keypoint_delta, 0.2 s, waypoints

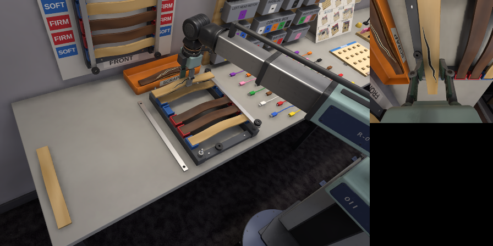R 94 632 744, -1 100 2, 56 2 -83, 35. Base. Camera 1517, 11 77 63, 99 -14 0

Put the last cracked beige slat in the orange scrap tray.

R472500560516500478478500536 B500500500
